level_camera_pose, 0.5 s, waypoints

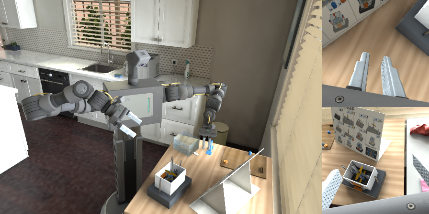R -93 526 900, 81 58 -11, -13 0 -99, 110. L 320 828 1193, -11 82 -56, -99 -1 17, 20. Base. Camera 1016, 2 42 91, 100 -4 0
R477632475581558489487500401110 L580707548489582444401499517020 B500500500

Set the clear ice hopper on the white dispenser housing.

L572719598456573448424500565020
